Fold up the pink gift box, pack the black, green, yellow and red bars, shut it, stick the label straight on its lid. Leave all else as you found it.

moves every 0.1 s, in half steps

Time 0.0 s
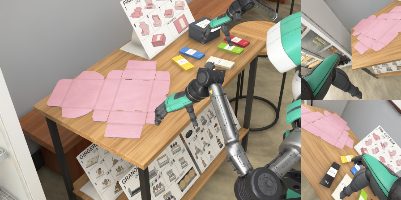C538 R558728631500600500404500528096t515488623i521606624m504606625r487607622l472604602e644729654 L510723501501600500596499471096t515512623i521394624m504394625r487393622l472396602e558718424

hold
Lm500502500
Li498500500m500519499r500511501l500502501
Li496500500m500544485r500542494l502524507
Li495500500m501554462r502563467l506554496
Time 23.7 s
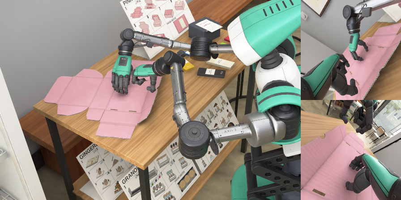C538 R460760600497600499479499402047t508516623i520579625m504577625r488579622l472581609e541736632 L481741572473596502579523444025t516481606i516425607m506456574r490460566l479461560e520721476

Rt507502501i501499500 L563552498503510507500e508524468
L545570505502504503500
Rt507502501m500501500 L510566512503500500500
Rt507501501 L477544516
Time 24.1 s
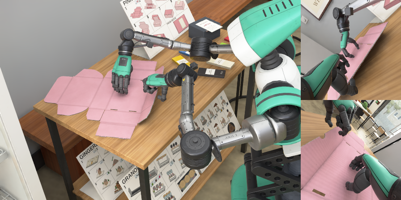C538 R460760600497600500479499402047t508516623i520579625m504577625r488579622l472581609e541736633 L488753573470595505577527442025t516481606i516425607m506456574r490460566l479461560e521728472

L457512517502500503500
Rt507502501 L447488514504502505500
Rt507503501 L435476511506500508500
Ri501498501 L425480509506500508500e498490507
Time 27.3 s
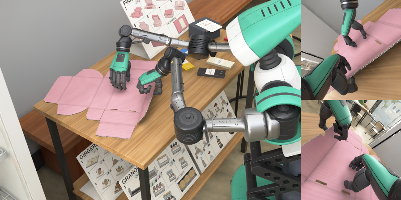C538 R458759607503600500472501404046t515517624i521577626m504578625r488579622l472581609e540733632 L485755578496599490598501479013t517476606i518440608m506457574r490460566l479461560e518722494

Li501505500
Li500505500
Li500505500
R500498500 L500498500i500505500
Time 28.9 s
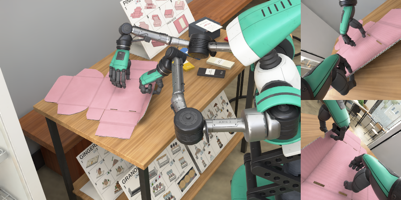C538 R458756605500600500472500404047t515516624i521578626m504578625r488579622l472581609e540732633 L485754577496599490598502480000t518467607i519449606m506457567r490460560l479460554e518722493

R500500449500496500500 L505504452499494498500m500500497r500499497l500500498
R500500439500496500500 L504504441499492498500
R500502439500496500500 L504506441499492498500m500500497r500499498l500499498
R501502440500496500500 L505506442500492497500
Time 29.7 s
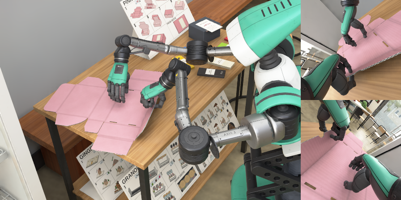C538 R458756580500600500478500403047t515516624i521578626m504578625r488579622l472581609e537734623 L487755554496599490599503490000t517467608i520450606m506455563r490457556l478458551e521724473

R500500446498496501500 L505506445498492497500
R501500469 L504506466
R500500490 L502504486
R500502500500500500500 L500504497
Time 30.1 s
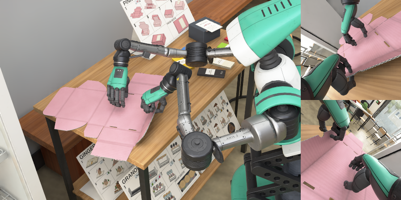C538 R458756574500600500479500402047t515516624i521578626m504578625r488579622l472581609e536735620 L488755548497599490600502492000t517467608i520450606m506455563r490457556l478458551e522725468

hold
hold
L500504497500498497500t502488490i502511495
R498498501 L500504497500494497500
L500506497500490497500
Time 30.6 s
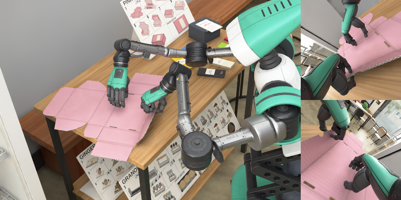C538 R458756574500600500479500402047t515516624i521578626m504578625r488579622l472581609e536735620 L488755548497599490600502494000t517467608i520450606m506455563r490457556l478458551e522725468

hold
L500504497499496498500
Li502511497
hold
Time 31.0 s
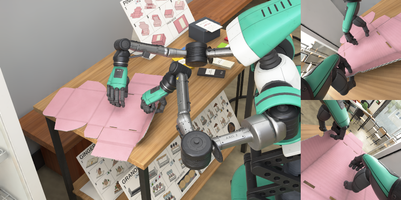C538 R458756574500600500479500402047t515516624i521578626m504578625r488579622l472581609e535734619 L488755548498599490600502497000t517467608i520450606m506455563r490457556l478458551e522725468

hold
L500506500
R500500500502500499500
Lt502487489i502510497
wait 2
L500500500500500500500
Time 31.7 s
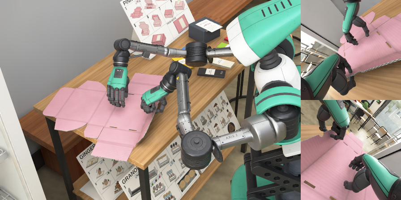C538 R458756574500600500479501402047t515516624i521578626m504578625r488579622l472581609e535734619 L488755548498599490600502497000t517467608i519449606m506455563r490457556l478458551e522725469

hold
hold
hold
L500500500500500500500
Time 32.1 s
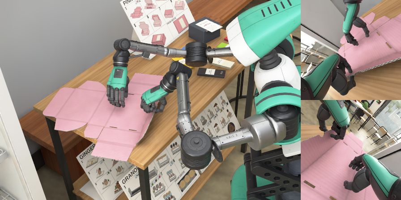C538 R458756574500600500479500402047t515516624i521578626m504578625r488579622l472581609e535734619 L488754548497599490600503497000t517467608i519449607m506455563r490457556l478458551e522725468

hold
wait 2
L502502499
R502502499500502500500 Lt501492495i501505498
R503502500 Lt500501500i500501500
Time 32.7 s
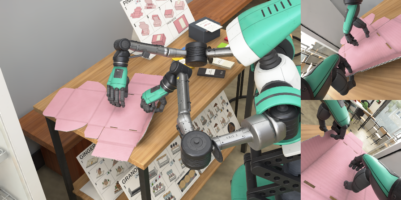C538 R458756574500600500479500402047t515516624i521578626m504578625r488579622l472581609e535734619 L488754548496599490600503497000t517467608i519449607m506455563r490457556l478458551e522725468

R502502503500502500500 Li500499500
R502500503500504500500 Lt500502499
R502500503 Lt501500499
R504500502500502500500 Lt500501500i499498501
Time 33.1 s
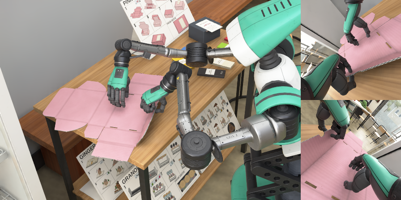C538 R459757574500600500477501403047t515516624i521578626m504578625r488579622l472581609e536736621 L488754548497599490600503497002t517469608i519448607m506455563r490457556l478458551e522725468

R504500502500502500500 Lt500506499i498490500m500500502r500501502l500500501
R502500503500504500500 Lt500508500i498487500m500502504r500500504l501502503
R502502503 L500494500500500497500t500503499i499492500m500501503r500501503l500501502
R504502502500502500500 L500486500499498496500t500502499i499494500m500501507r500503504l501502503
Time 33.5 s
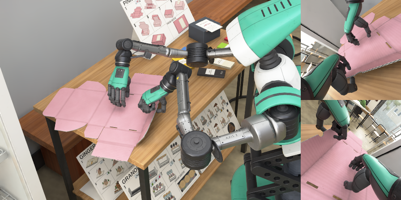C538 R459757575500600500475500403047t515516624i521578626m504578625r488579622l472581609e537737622 L488754548498599490600502497014t517476607i518437607m506456566r490458559l478460554e522725468

R505502503500502500500 L500478500t500503499i499494500m500501507r500503504l501502503
R504500505500504500500 L502472499t500504500m500500506l501502503e498482501
R502500503 L502470499t499506501i499494501m500500503r500500502l500500502e499472498
R504500502498502501500 L500472497t499503500r500500502l500500502e501468494
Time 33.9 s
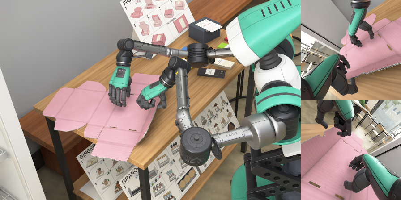C538 R460757576500600500473500404047t515516624i521578626m504578625r488579622l472581609e537738623 L488749548499599489600501498021t517480607i517430607m506456573r490461563l479462557e521721469

R504502502500504500500 L501474489502504499500t499503499i499495500e505478483
R504500502500504500500 L504478473502512499500t500500499l500500502e513490464
R504500502 L509482457504520499500t500502500i499495499r500499501e524500440
R504500502500502500500 L511486443504526499500i500497500l500499501
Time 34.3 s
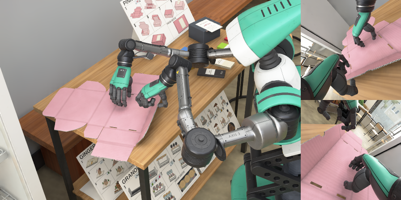C538 R461758576500600500471500404047t515516624i521578626m504578625r488579622l472581609e538739624 L488744543499600491599500490026t516482606i516424607m506457574r490461565l478462559e524718462

R504500502500504500500 L513490433505530496500t499505503i499495503
R502502503 L513492430505532496500i499497503
R502500503500502500500 L512492432505532496500t499505505i499496505
R504500502500504500500 L512492432505530496500i500497505
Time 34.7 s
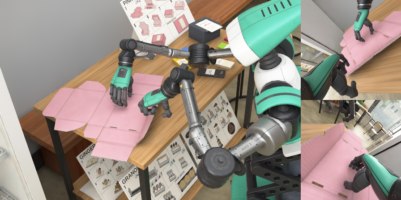C538 R461758577500600500469500405047t515516624i521578626m504578625r488579622l472581609e539740625 L491742528499600495594499467034t515487610i515419611m506457574r490460566l478461560e535720444

R504500502 L512492432506530498500t500504507i500495507
R502502503500502500500 L512492432505530496500t500504506
R502502503500502500500 L511500437503528498500t500503505i500497505
R502502503500504500500 L509514447503524498500t500503505i500498504
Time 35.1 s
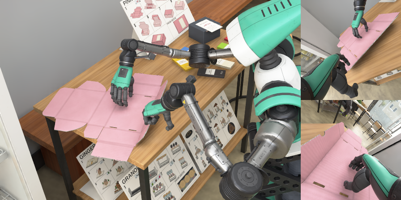C538 R462758577500600500467500406047t515516624i521578626m504578625r488579622l472581609e540741626 L494741514500600499585499447042t515492618i515413619m506457574r490460566l478461560e550721430

R505500503 L508538463503518498500t500501503
R504500502500502500500 L506566482
R502500503500502500500 L506564495
L503532500
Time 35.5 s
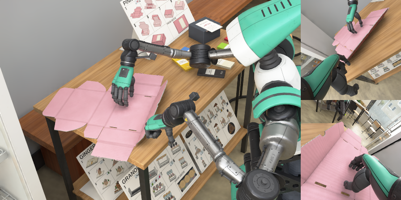C538 R462759578500600500465500406047t515516624i521578626m504578625r488579622l472581609e540742627 L495752509501600500580499441044t515493621i515412622m506457574r490460566l478461560e559723425

L501506502
hold
hold
hold
hold
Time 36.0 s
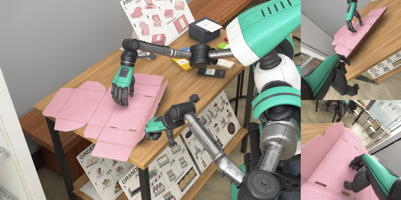C538 R463759578500600500464500407047t515516624i521578626m504578625r488579622l472581609e540742627 L495753509501600500581499441044t515493621i515412622m506457574r490460566l478461560e560723425

L503496498
L505494496
hold
L503498500
hold
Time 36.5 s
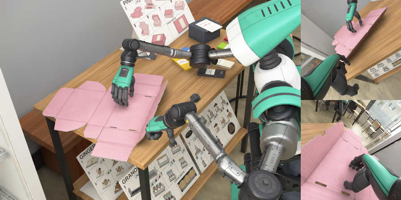C538 R463759578500600500464500407047t515516624i521578626m504578625r488579622l472581609e540742627 L496753509501600500581499441044t515493621i515412622m506457574r490460566l478461560e560722425

hold
R502500499
R502504499
R500510500
R500514500
